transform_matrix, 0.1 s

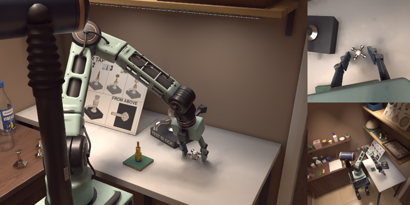R -174 -424 26, -1 -42 -91, -100 1 0, 65. Base. Camera -587 586 689, 46 -80 -39, -86 -50 0
matrix: -0.010 -1.000 -0.009 -0.174 -0.907 0.013 -0.421 -0.424 0.422 0.004 -0.907 0.026; gripper: 0.065
base: 0.000 0.000 0.000

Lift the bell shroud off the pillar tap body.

matrix: -0.009 -1.000 -0.009 -0.174 -0.907 0.012 -0.421 -0.425 0.421 0.004 -0.907 0.051
